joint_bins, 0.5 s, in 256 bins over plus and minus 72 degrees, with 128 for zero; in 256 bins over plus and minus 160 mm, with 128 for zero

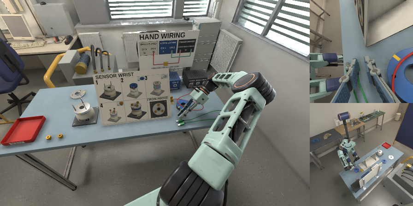R joints 69 72 39 66 -6 87 75, 424 -263 32, -8 74 -67, 91 -23 -35, 19. Torso joints 378. Base. Camera -5 102 667, 65 -28 -70, -40 -92 0

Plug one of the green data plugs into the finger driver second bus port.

126 130 128 124 128 130 128 34 128 128 128 128
